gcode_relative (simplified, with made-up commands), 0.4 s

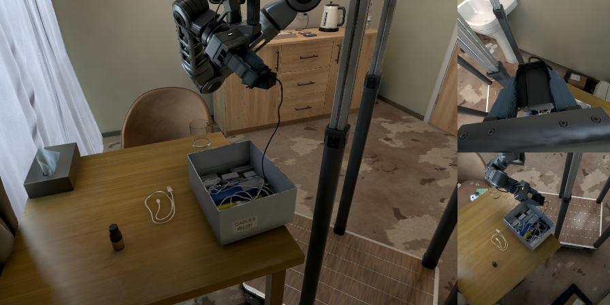R 248 407 397, -82 3 -57, 3 100 1, 47. Camera -67 1030 621, 46 -72 -53, -85 -53 -3

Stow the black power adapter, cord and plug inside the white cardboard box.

G91 G1 X3.5 Y24.4 Z-26.0 A-0.3 B-0.6 C-0.1 S37.8
